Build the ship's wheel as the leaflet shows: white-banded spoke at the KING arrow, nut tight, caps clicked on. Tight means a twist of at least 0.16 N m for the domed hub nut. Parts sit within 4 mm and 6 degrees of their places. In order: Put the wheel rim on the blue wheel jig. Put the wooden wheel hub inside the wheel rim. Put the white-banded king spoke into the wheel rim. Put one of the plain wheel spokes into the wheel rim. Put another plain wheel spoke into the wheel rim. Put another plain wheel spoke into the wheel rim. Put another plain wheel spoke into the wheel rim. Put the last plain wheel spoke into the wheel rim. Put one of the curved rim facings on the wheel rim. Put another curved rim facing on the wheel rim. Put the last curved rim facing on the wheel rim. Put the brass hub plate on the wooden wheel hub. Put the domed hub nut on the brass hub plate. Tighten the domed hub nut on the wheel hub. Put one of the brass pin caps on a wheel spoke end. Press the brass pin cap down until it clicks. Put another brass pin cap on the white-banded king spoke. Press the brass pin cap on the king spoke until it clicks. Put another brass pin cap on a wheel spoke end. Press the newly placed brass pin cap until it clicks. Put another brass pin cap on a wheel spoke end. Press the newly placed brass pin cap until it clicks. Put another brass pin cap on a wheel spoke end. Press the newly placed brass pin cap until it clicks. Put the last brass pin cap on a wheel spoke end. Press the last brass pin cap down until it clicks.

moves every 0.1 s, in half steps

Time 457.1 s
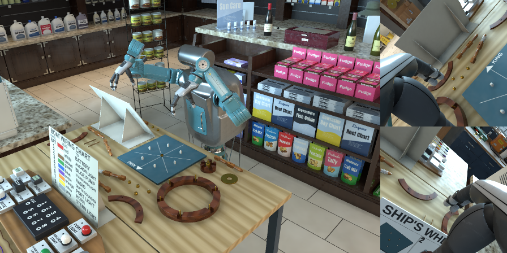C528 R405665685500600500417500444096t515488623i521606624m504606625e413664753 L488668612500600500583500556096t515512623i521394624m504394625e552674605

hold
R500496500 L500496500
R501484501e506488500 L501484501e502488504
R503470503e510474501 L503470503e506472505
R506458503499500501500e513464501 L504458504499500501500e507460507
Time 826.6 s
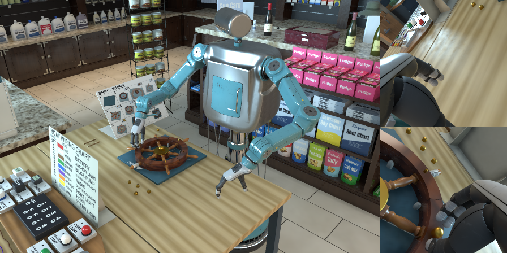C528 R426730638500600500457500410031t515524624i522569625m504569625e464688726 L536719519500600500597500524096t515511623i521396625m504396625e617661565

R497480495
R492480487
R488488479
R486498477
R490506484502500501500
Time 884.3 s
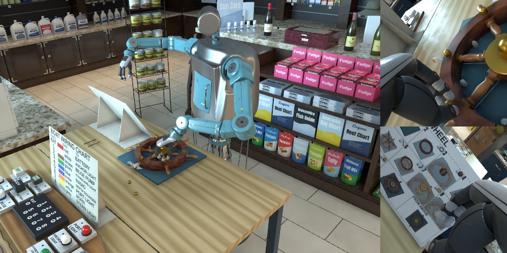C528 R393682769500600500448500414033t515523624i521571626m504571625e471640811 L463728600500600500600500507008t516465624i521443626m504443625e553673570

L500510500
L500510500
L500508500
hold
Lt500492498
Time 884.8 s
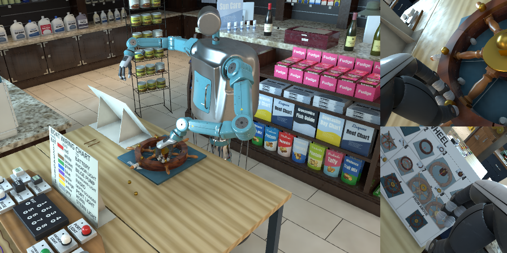C528 R393682769500600500448500414033t515523624i521571626m504571625e471640811 L463731600500600500600500507008t516466624i521443626m504443625e553674571

hold
hold
Lt500496499i500503499m500502499
Lt501500500i500499500m500501500
Lt501501500m500499500
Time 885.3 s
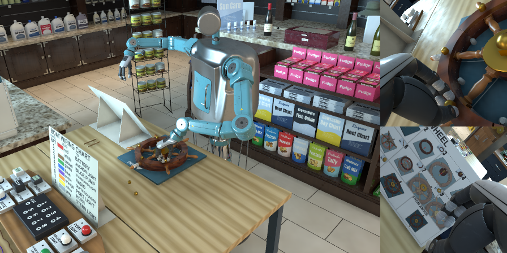C528 R393682769500600500448500414033t515523624i521571626m504571625e471640811 L463731600500600500600500507008t516466625i521443626m504443625e553674571

Lt500501500i500498500m500498500
Lt500502500i500498500m500497500
Lt500502500i500497500m500497500
Lt500508500i500491500m500491500
Li500491500m500491500
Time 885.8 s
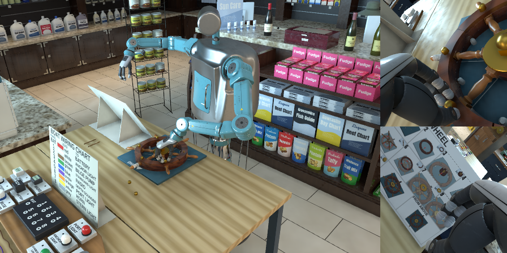C528 R393682769500600500448500414033t515523624i521571626m504571625e471640811 L463731600500600500600500507018t516471625i521437626m504438625e553674571

Lt499505500
hold
hold
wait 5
L500498500
L500496500
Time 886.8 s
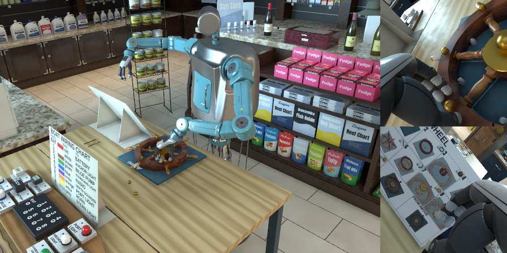C528 R393682769500600500448500414033t515523624i521571626m504571625e471640811 L463731600500600500600500507030t515476625i521431626m504431625e553674571

L500490500
L500484500
L496480498
L486480499
L478488497
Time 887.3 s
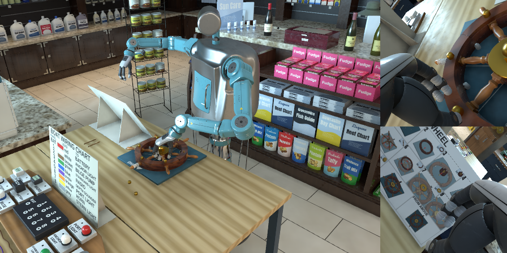C528 R393682769500600500448500414033t515523624i521571626m504571625e471640811 L461726600500600500600501507030t515476625i521431626m504431625e552672570

L476500497
L482508497
L490512498
L498512500
L500512500
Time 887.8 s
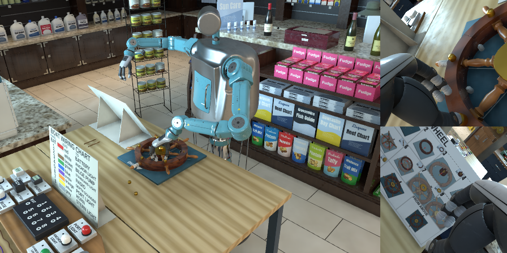C528 R393682769500600500448500414033t515523624i521571626m504571625e471640811 L458728599500600500600500507030t515476625i521431626m504431625e549674571

L500514500
L500518500
L502520500
L502520500
L502522500t502498500
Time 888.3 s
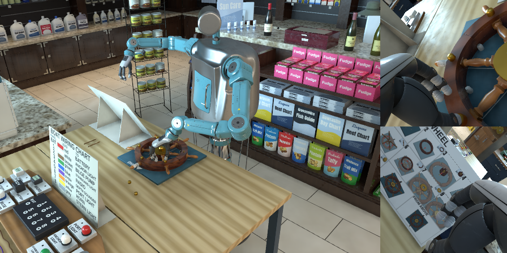C528 R394682769500600500448500414033t515523624i521571626m504571625e471640811 L458728600500600500600500507031t514477625i521431626m504431625e549674572

hold
L504514498t502497500
L504500500t503497500
L502488500t503497500e502490494
L500478500
L500480500t500500499
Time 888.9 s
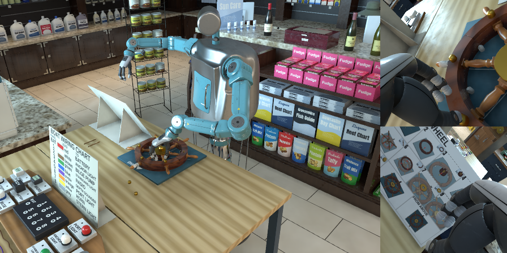C528 R393682769500600500448500415033t515523624i521571626m504571625e471640811 L458726600500600500600500507028t517474624i521431626m504431625e549673571

L500490500500500500500t499501500
hold
hold
hold
L496484498500498500500
